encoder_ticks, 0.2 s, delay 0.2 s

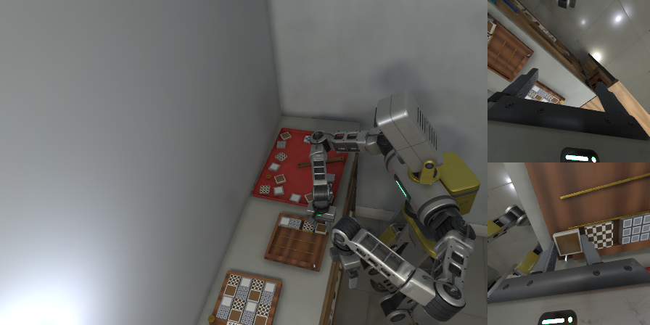R joints 68 42 -82 118 -108 88 16, 371 -118 34, 4 7 -100, 85 -52 0, 44. L joints 120 50 -92 103 -67 105 -125, 401 222 298, 0 0 -100, 0 100 0, 110. Torso joints 407. Base. Camera 649 830 1466, -2 -71 -71, -97 19 -16
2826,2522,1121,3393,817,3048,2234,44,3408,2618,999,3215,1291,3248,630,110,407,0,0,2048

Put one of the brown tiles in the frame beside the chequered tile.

2840,2492,1110,3346,833,3087,2220,59,3409,2618,999,3216,1292,3248,631,110,407,0,0,2048
